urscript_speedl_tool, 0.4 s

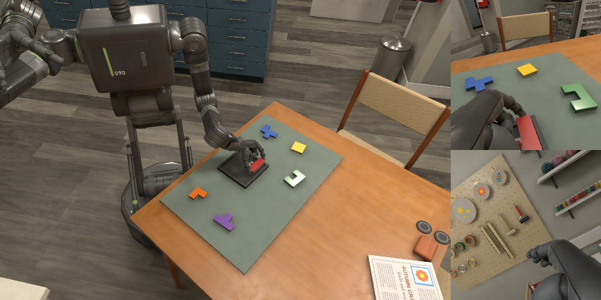R -393 355 542, 76 27 -59, -56 -18 -81, 96, tips 15 -12 123, 21 106 124, 4 106 125, -13 107 122, -28 104 102. L 124 955 787, 39 85 -35, -67 0 -75, 50, tips 15 -2 125, 15 -89 126, 6 -45 63, -10 -43 56, -22 -42 50. Base. Camera 1751, 0 74 67, 100 0 0

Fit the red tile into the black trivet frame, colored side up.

speedl(in_tool([0.000, 0.000, 0.000, 0.00, 0.00, 0.00]), a=5) # right
rq_move(0) # right
set_thumb([0.000, 0.000, 0.000]) # right
set_index([0.000, 0.000, 0.000]) # right
set_middle([0.000, 0.000, 0.000]) # right
set_ring([0.000, 0.000, 0.000]) # right
set_little([0.000, 0.000, 0.000]) # right
speedl(in_tool([0.001, -0.003, 0.012, 0.01, -0.01, 0.00]), a=5) # left
rq_move(162) # left
set_thumb([0.000, 0.000, 0.000]) # left
set_index([0.000, 0.000, 0.000]) # left
set_middle([0.000, 0.000, 0.000]) # left
set_ring([0.000, 0.000, 0.000]) # left
set_little([0.000, 0.000, 0.000]) # left
set_base([0.000, 0.000, 0.000])
